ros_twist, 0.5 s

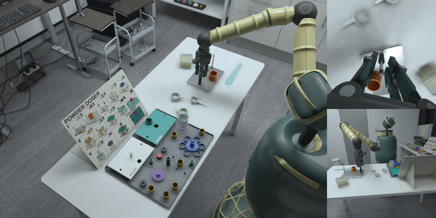R 664 -364 105, 0 1 -100, 87 -49 0, 27. Base. Camera 160 798 1185, 37 -55 -75, -84 -55 -1

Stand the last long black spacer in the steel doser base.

twist: {linear: {x: -0.013, y: 0.052, z: 0.116}, angular: {x: 0.00, y: 0.00, z: -0.02}}
gripper: {position: 0.027}
cmd_vel: {linear: {x: 0.000, y: 0.000}, angular: {z: 0.000}}
